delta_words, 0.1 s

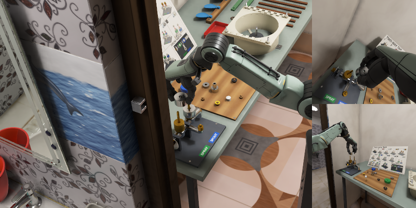R -42 1155 1250, 0 100 1, -85 0 53, 36, tips 19 27 148, 31 82 150, 8 82 150, -13 52 67. Camera 1347, -7 68 73, 99 10 0

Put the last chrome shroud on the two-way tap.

R left 10 down 19 near 23 tipaway 0 close 15t500513497i499493498m500494498r500500500
